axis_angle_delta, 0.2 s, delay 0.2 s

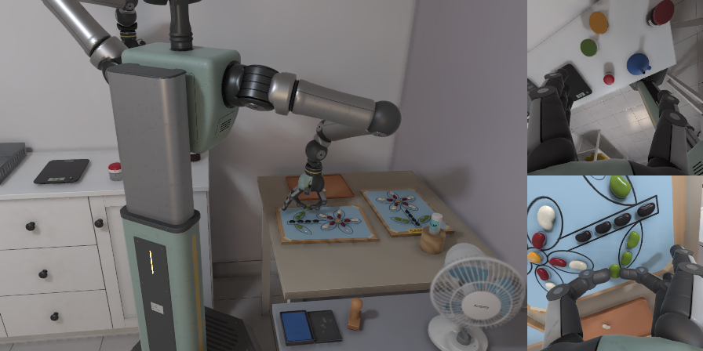R 321 -315 35, -2 7 -100, -21 97 7, 10, tips 0 -15 129, 23 83 143, 0 13 131, -23 82 143. L 341 443 427, 0 0 -100, 0 -100 0, 126, tips 0 76 145, 23 -74 147, 0 -74 147, -23 -74 147. Base. Camera -989 -733 839, 82 37 -44, 42 -91 1

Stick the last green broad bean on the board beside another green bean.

right position: -3.6 -1.2 -0.2; rotation: 0.01 0.03 1.00 16.6; gripper: 0.0; thumb: 0.0 0.2 -0.1; index: 0.0 0.0 0.0; middle: 0.0 -0.5 -0.3; ring: 0.0 0.0 -0.1
left position: 0.0 0.0 0.0; rotation: -0.38 -0.92 0.02 0.1
